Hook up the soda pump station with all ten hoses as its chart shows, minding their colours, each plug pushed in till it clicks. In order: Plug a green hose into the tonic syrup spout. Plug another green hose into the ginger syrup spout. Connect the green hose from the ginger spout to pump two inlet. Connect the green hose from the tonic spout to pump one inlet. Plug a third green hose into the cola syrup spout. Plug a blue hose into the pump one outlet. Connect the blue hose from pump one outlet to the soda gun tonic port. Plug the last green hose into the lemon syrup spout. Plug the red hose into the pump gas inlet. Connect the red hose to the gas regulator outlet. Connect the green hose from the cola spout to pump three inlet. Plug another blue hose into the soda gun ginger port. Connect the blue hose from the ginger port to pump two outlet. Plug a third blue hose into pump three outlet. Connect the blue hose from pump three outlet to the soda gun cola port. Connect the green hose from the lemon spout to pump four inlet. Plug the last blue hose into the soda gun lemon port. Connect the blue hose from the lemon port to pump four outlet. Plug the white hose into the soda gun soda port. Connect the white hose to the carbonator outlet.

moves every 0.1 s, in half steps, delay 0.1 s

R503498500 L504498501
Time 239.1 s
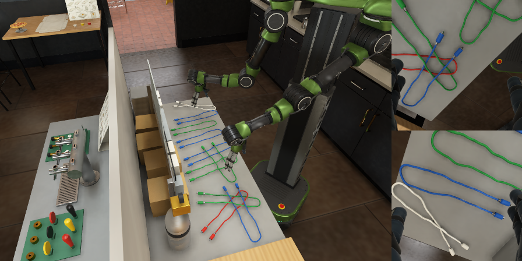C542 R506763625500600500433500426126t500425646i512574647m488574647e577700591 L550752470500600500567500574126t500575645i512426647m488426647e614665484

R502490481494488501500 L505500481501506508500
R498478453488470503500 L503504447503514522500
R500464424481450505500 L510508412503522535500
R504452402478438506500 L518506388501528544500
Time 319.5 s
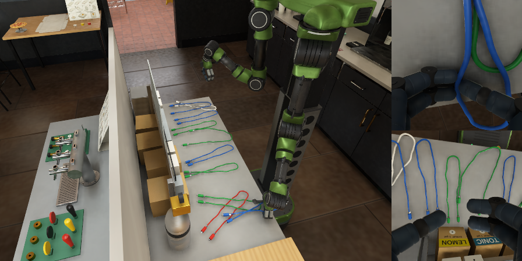C542 R518721623505598482542482411023t500479629i512520630m488520631e593703587 L588809425500600500506500600001t500511629i512492631m488493631e610703472

L490494434500528500500
L487496425500534500500
L488498427500534500500
L491498450500524500500
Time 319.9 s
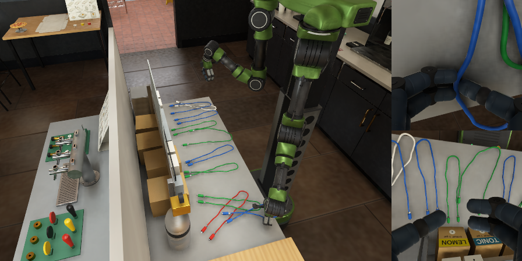C542 R518721623505598482542482411023t500479629i512520630m488520631e593703587 L586808413500600500523500597001t500511629i512492631m488493631e604700458

hold
hold
hold
Li500507496
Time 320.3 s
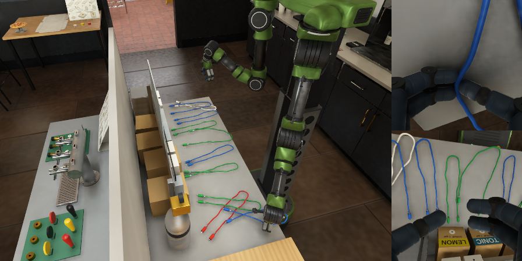C542 R518721623505598482542482411023t500479629i512520630m488520631e593703587 L585808408500600500531500595001t500510629i512492631m488493631e603698454

Lt500496497i500503497m500502498
Lt500504499i500495499m500494499
Lt500509500i500489500m500489500
Lt500510501i500489500m500488500
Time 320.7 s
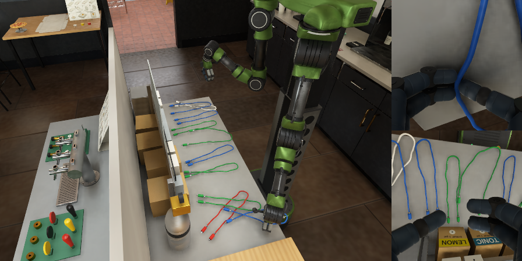C542 R518721623505598482542482411023t500479629i512520630m488520631e593703587 L585808408500600500530500595005t500512628i512490630m488490630e603698454

Lt500507501m500492501
Lt500503500i500497500m500497500
hold
L502496501
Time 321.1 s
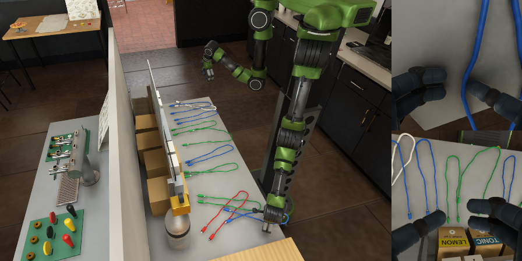C542 R518721623505598482542482411023t500479629i512520630m488520631e593703587 L585808408500600500530500595023t500521629i512481631m488481630e603698454

L503480500
L502464501
L502450501
L502450501
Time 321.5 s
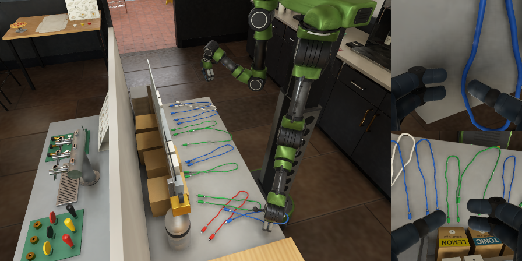C542 R518721623505598482542482411023t500479629i512520630m488520631e593703587 L585803408500600500530500595023t500521629i512481631m488481630e605700459

L502464501
hold
hold
hold
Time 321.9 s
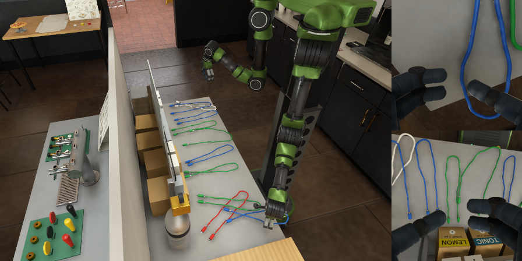C542 R518721623505598482542482411023t500479629i512520630m488520631e593703587 L585799408500600500530500595023t500521629i512481631m488481630e606701462

hold
hold
L502498517500520500500
L501498531500540500500
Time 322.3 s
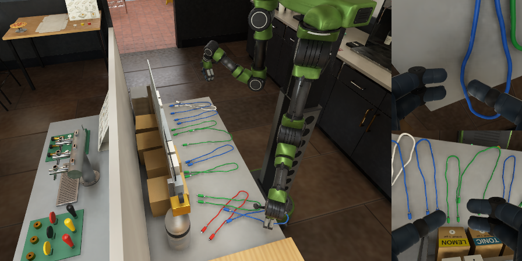C542 R518721623505598482542482411023t500479629i512520630m488520631e593703587 L585799408500600500531500595023t500521629i512481631m488481630e606701462

L501500548498558499500
L500500556498566499500
L499500560500572500500
L500498558500574500500
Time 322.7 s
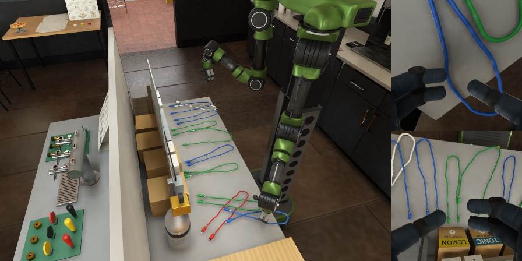C542 R518721623505598482542482411023t500479629i512520630m488520631e593703587 L585799418500600500567500575023t500521629i512481631m488481630e608703472

L500500558500574500500
L500500558500572500500
L500500558499572502500
L502500557499570502500
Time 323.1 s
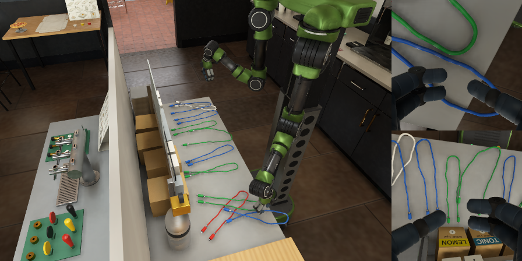C542 R518721623505598482542482411023t500479629i512520630m488520631e593703587 L584799428500600500593500537023t500521629i512481631m488481630e613703483

L501502551500564500500
L501504541500554500500
L500504526500534500500
hold
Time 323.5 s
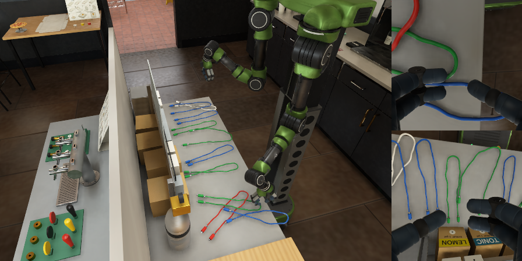C542 R518721623505598482542482411023t500479629i512520630m488520631e593703587 L584799436500600500600500503023t500521629i512481631m488481630e620703489

L500500503
hold
hold
L500510500t500499500i500501500
L497522500502498501500t500497498i500503499m500503499
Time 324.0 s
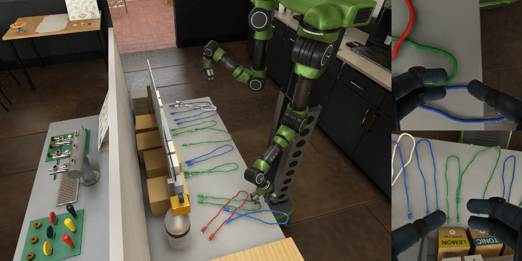C542 R518721623505598482542482411023t500479629i512520630m488520631e593703587 L584800436500600500600500502023t500521629i512481631m488481630e620703490

L496530499t500499500i500501500m500501500
L497532500t500496499i500503499m500503499
L498530499t500500501i500501500m500500501
L498528499t500497499i500503499m500503499
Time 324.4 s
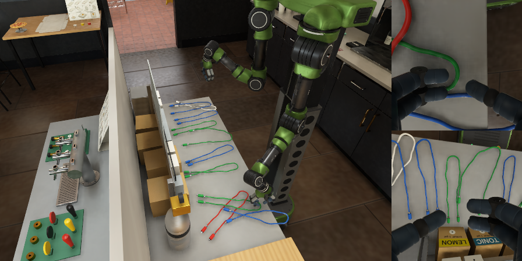C542 R518721623505598482542482411023t500479629i512520630m488520631e593703587 L583805436500600500600500503017t500518628i512483630m488483630e617703487

L500524500t500500501i500501500m500501500
L502520501t500496499i500502499m500503499
Lt500501501i500499501m500499501
hold
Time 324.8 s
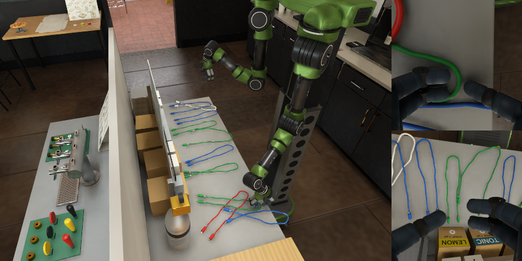C542 R518721623505598482542482411023t500479629i512520630m488520631e593703587 L583809436500600500600500503013t500516628i512485630m488485630e615703485

hold
Lt500497501i500505500m500505500
Li500505500m500505500
Li500505500m500505500
L500502500t500496501i500505500m500505500
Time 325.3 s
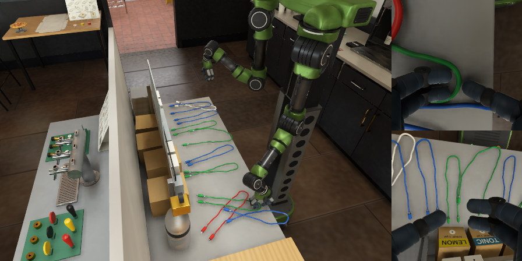C542 R518721623505598482542482411023t500479629i512520630m488520631e593703587 L583809436500600500600500503010t500514628i512487630m488487631e615703485

Lt500496501i500505500m500505500
Lt500496501i500505500m500505500
Lt500496501i500506500m500506500
Lt500501500i500506499m500506499
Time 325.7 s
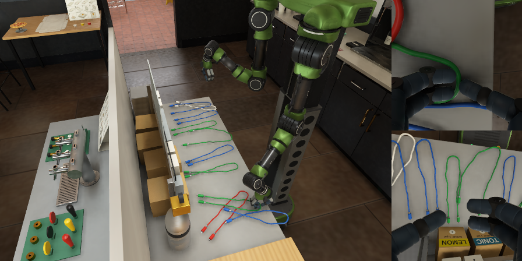C542 R518721623505598482542482411023t500479629i512520630m488520631e593703587 L583809436500600500600500503003t500511629i512491631m488491631e615703485

Li500504499m500507499
Li500501498m500507498
Lt500497499i500503498m500502498
Lt500494497i500505497m500503497
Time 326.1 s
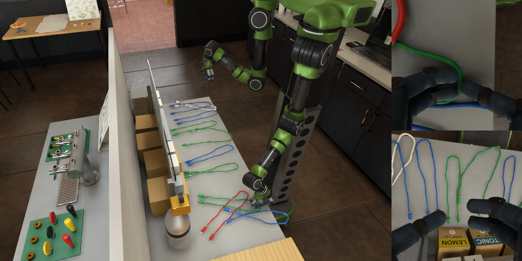C542 R518721623505598482542482411023t500479629i512520630m488520631e593703587 L582809436500600500600500503001t500513629i512493631m488495632e615703485

Lt500491495i500508496m500505495
Lt500491495m500506496
hold
hold
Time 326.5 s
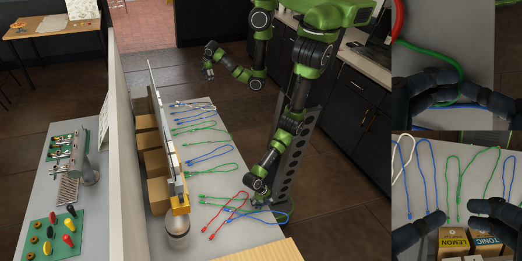C542 R518721623505598482542482411023t500479629i512520630m488520631e593703587 L583809436500600500600500503000t500511628i512495630m488495630e615703485

hold
L502492501
L502482501
L502470501
L497460500499500502500
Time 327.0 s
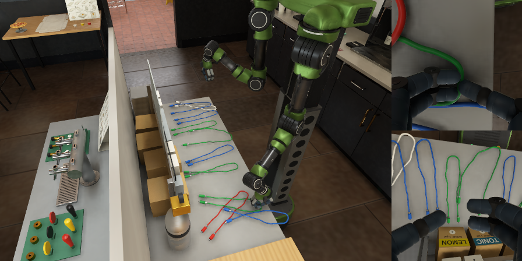C542 R518721623505598482542482411023t500479629i512520630m488520631e593703587 L583807436500600500600500503000t500511628i512495630m488495630e617703486

L480434500495504506500
L463408502490508513500
L448388503487510517500
L444382504487510517500
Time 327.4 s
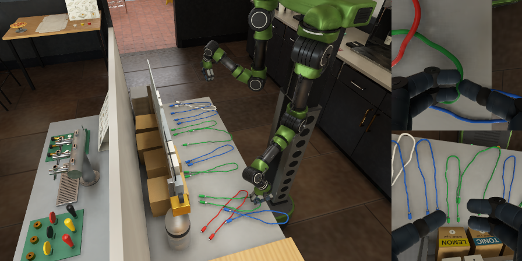C542 R518721623505598482542482411023t500479629i512520630m488520631e593703587 L578795436495600496600505500000t500510628i512496630m488495630e623703491

L439380504487512520500
L439380504487512520500
L439380501487512520500
L440380502487512520500
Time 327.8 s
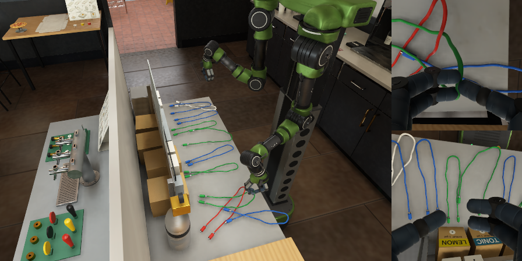C542 R518721623505598482542482411023t500479629i512520630m488520631e593703587 L568776436485598489599515493000t500510628i512496630m488495630e628702494

L440380502484514518500
L442380503481518515500
L442380503470524512500
L444380504461530511500
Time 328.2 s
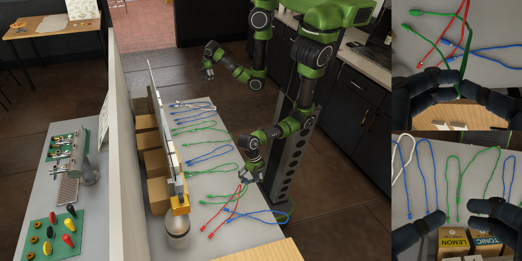C542 R518721623505598482542482411023t500479629i512520630m488520631e593703587 L556751436472594480595524480000t500510628i512496630m488495630e630702492

L444380504455534509500
L445380506457534507500
L445380503458530505500
L445382503460528507500
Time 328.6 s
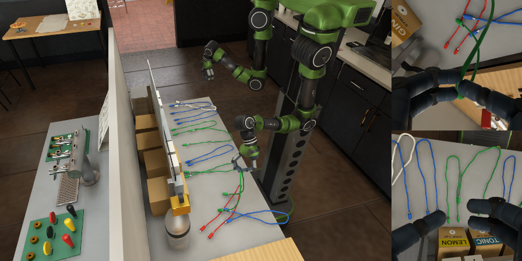C542 R518721623505598482542482411023t500479629i512520630m488520631e593703587 L545730436462585463587520456000t500510628i512496630m488495630e630702487

L442382506461524505500
L442386513464522508500
L438402528477518517500
L436424544494516531500
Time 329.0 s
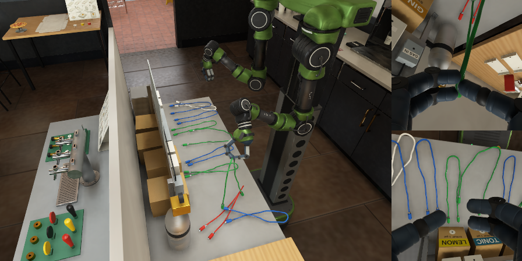C542 R518721623505598482542482411023t500479629i512520630m488520631e593703587 L536711437454575452580511441000t500510628i512496630m488495631e625703485

L438452561519510545500
L441474576540506553500
L450488591554502557500
L459492599561500552500
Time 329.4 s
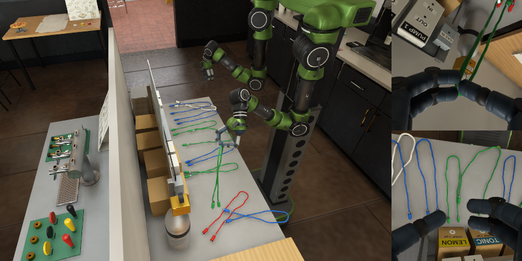C542 R518721623505598482542482411023t500479629i512520630m488520631e593703587 L522700449432562462569538439000t500510628i512496630m488495630e622703483

L472494595560498544500
L483494581553496533500
L494496551535498520500
hold
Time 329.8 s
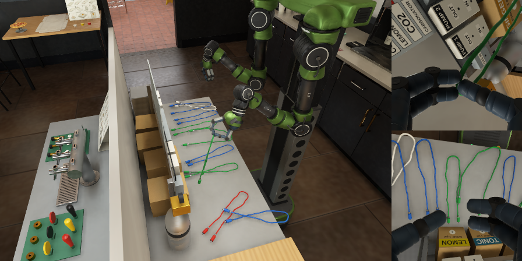C542 R518721623505598482542482411023t500479629i512520630m488520631e593703587 L516699465417552479556572459000t500510628i512496630m488495630e625703483

L501500506
hold
hold
L503500500
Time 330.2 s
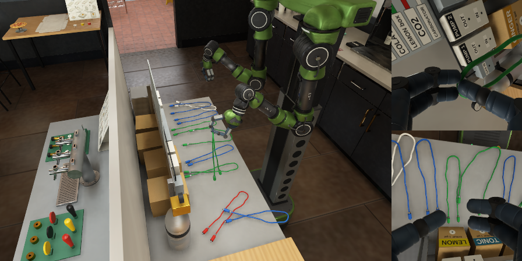C542 R518721623505598482542482411023t500479629i512520630m488520631e593703587 L515699467416551482554575462000t500510628i512496630m488495630e625703483

hold
hold
hold
hold
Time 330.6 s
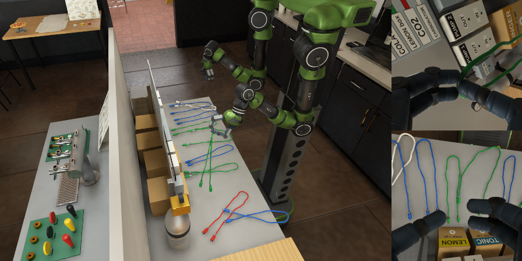C542 R518721623505598482542482411023t500479629i512520630m488520631e593703587 L515699467416551482554575462000t500510628i512496630m488495630e626703483

hold
hold
hold
hold
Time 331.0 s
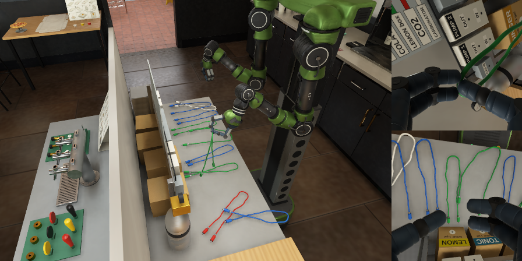C542 R518721623505598482542482411023t500479629i512520630m488520631e593703587 L515699467416551482554575462000t500510628i512496630m488495630e626703483

hold
hold
hold
hold
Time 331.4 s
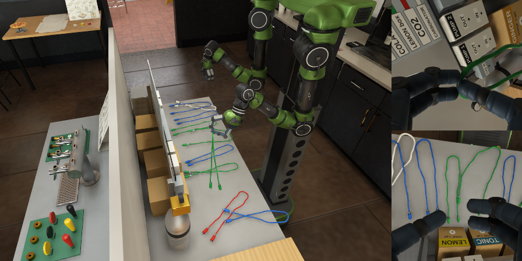C542 R518721623505598482542482411023t500479629i512520630m488520631e593703587 L515699467416551482554575462000t500510628i512496630m488495630e626703483

hold
hold
hold
hold
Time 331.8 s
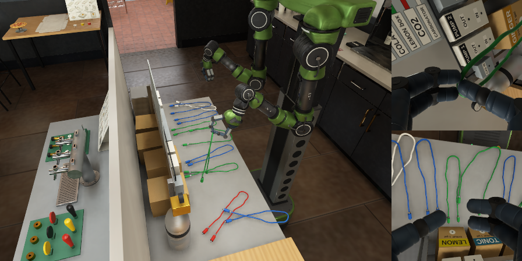C542 R518721623505598482542482411023t500479629i512520630m488520631e593703587 L515699467416551482554575462000t500510628i512496630m488495630e626703483

hold
hold
hold
hold
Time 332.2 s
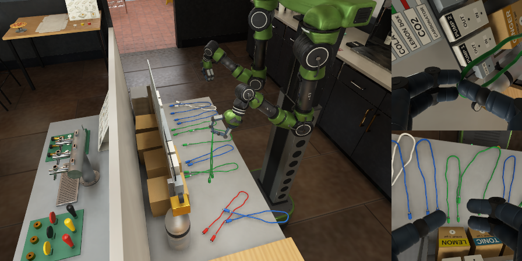C542 R518721623505598482542482411023t500479629i512520630m488520631e593703587 L515699467416551482554575462000t500510628i512496630m488495630e626703483

hold
hold
hold
hold
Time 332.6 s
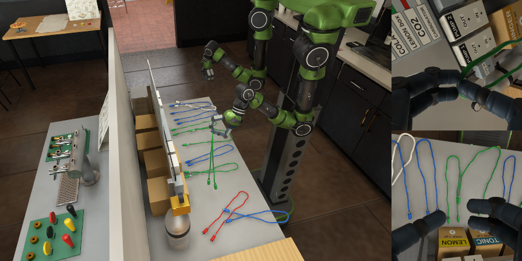C542 R518721623505598482542482411023t500479629i512520630m488520631e593703587 L515699467416551482554575462000t500510628i512496630m488495630e626703483

hold
hold
hold
hold
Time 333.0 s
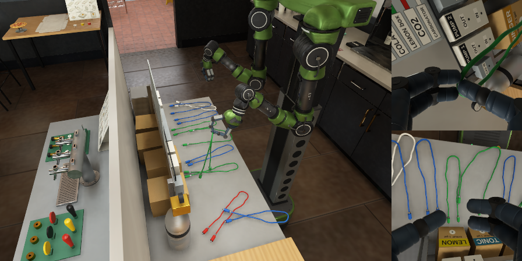C542 R518721623505598482542482411023t500479629i512520630m488520631e593703587 L515699467416551482554575462000t500510628i512496630m488495630e626703483

L506532499510496493500
L510568497521492486500
L520600497531486479500
L531612499535484474500
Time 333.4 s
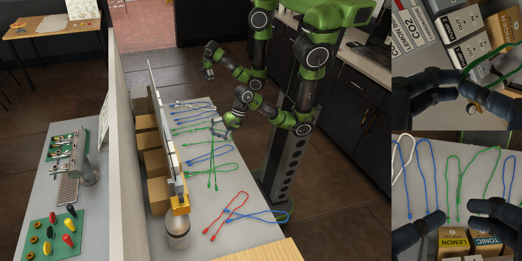C542 R518721623505598482542482411023t500479629i512520630m488520631e593703587 L516706467420557484559575469000t500510628i512496630m488495630e627703484

L548612499529486472500
L566608500520490470500
L582598502514492473500
L593590504509494472500
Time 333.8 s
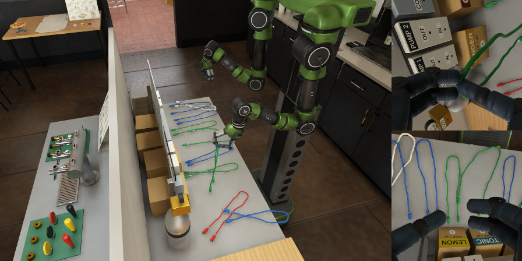C542 R518721623505598482542482411023t500479629i512520630m488520631e593703587 L525727467432572488573567487000t500510628i512496630m488495630e633701486

L596586503508494470500
L596586503506496469500
L594588502506496469500
L594588502507496468500
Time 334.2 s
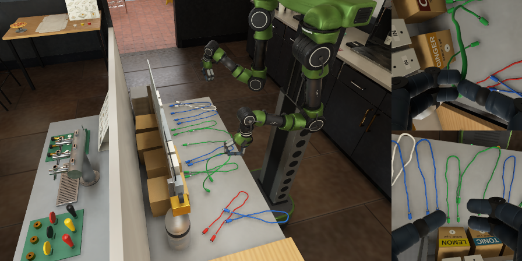C542 R518721623505598482542482411023t500479629i512520630m488520631e593703587 L542743468446584490584553493000t500510628i512496630m488495630e643699488

L590592501508494466500
L584596502507494465500
L580600501505494464500
L574604502506494462500
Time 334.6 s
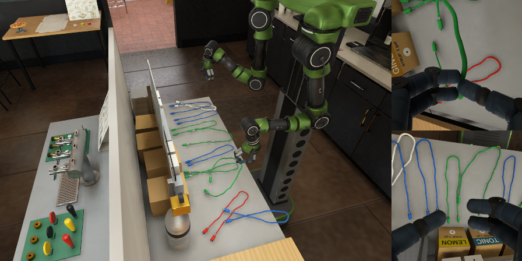C542 R518721623505598482542482411023t500479629i512520630m488520631e593703587 L557758468462592493593538497000t500510628i512496630m488495630e646697490

L570608501508494463500
L563610500508494463500
L558614500508496463500
L553614500507496468500
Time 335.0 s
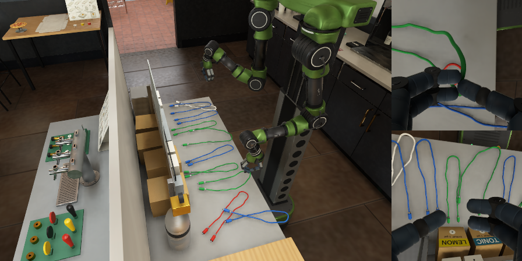C542 R518721623505598482542482411023t500479629i512520630m488520631e593703587 L570778469484599496599516502000t500510628i512496630m488495630e643699490

L548606499504496478500
L543594500501498488500
L534574501
L527556501
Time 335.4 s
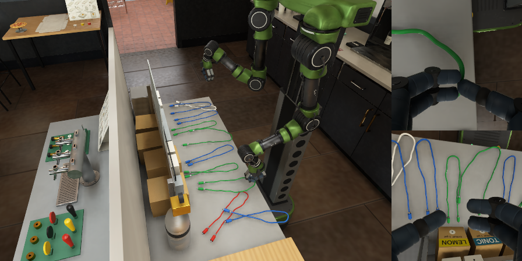C542 R518721623505598482542482411023t500479629i512520630m488520631e593703587 L580799469500600500600500504000t500510628i512496630m488495630e634701489

L517532501
L507514500
hold
hold
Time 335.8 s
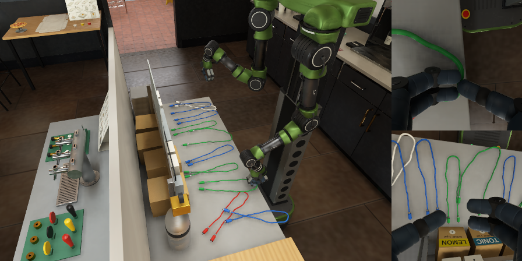C542 R518721623505598482542482411023t500479629i512520630m488520631e593703587 L582805469500600499600500504000t500510628i512496630m488495630e633701489

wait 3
L501500498
hold
hold
L500500500
hold
hold
Lt500495497i500503497m500504497
Lt500501499i500496499m500497499
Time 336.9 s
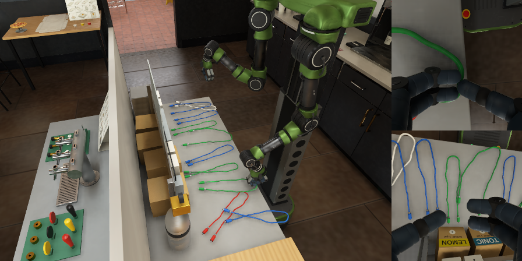C542 R518721623505598482542482411023t500479629i512520630m488520631e593703587 L582805469500600499600500504000t500510628i512496630m488495630e633701489

Lt500508501i500488500m500488500
Lt500511502i500486500m500486500
Li500489501
hold
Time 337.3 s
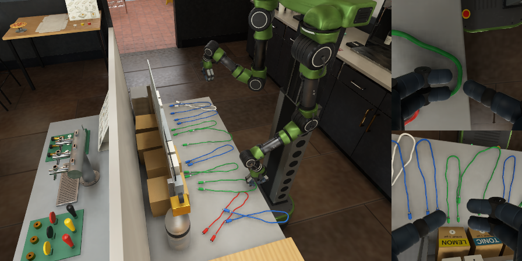C542 R518721623505598482542482411023t500479629i512520630m488520631e593703587 L582805469500600499600500504019t500519629i512483630m488483630e633701489

hold
hold
L503490500
L503472500
L503456500
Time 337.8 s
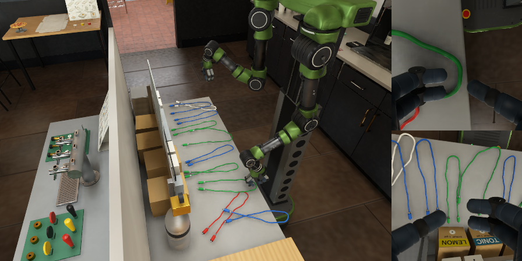C542 R518721623505598482542482411023t500479629i512520630m488520631e593703587 L582805469500600499600500504023t500520629i512481631m488481630e633701489

L500448500
L502458501
L500474500
hold
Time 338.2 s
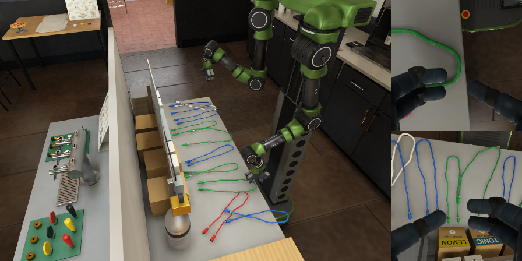C542 R518721623505598482542482411023t500479629i512520630m488520631e593703587 L582796469500600499600500504023t500520629i512481631m488481630e638700490

hold
hold
R506502469500498503500 L498474483500516503500
R510504435502496507500 L494448465499532504500
